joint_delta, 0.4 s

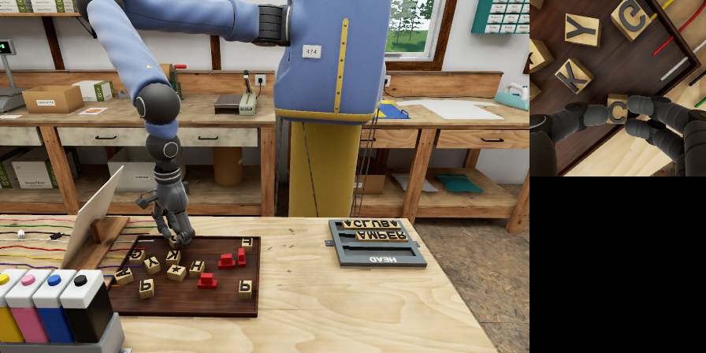R joints 101 43 -125 103 -62 2 -90, 743 -312 26, 0 -1 -100, -54 -84 1, 19, tips 0 -22 159, 15 19 160, -15 20 160. Torso joints 721. Base. Camera 1360 93 554, -87 -23 -44, -25 97 0

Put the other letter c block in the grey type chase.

R518506508511483511504485t500506497i500495498m500495498 B500500500
